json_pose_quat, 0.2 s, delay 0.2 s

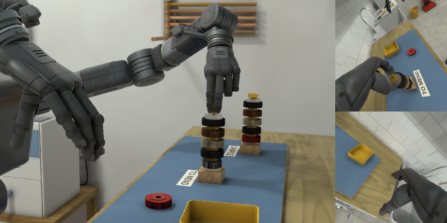R 470 -382 1082, 0 0 -100, 100 0 0, 96, tips 15 -12 123, 21 106 124, 4 106 125, -13 107 122, -28 104 102. L 595 120 1063, 0 1 -100, -23 97 1, 24, tips 15 -26 125, 24 -65 125, 7 -66 126, -10 -40 66, -21 -39 60. Camera 766 -897 1233, -26 95 -18, 96 27 1
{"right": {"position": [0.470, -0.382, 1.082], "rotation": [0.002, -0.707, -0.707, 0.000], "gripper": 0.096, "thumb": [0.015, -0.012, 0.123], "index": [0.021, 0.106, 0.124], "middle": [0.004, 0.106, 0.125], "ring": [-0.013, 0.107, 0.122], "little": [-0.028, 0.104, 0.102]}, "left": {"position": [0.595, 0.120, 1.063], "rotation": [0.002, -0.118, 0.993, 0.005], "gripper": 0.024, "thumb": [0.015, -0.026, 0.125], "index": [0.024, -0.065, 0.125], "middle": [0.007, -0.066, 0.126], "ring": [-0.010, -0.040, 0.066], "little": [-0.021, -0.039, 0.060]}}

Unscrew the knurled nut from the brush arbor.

{"right": {"position": [0.469, -0.381, 1.082]}, "left": {"rotation": [0.000, -0.474, 0.880, 0.005], "gripper": 0.006, "thumb": [0.017, -0.050, 0.117], "index": [0.022, -0.053, 0.122], "middle": [0.006, -0.055, 0.121], "ring": [-0.010, -0.040, 0.061], "little": [-0.020, -0.039, 0.055]}}
